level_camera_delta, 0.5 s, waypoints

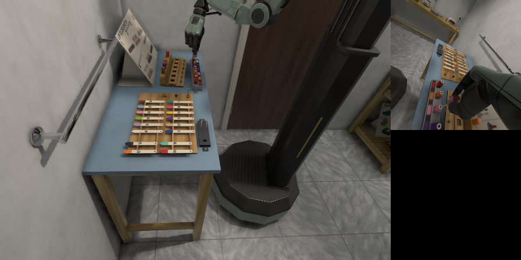R 30 488 1109, -1 100 1, -38 0 -92, 6, tips 19 38 148, 22 72 150, 8 54 75, -14 51 67. Base. Camera 1415, 4 69 72, 100 -6 0

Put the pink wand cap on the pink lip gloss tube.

R503503499499493498494t502511497i502489497m500500500r500499501 B500500500
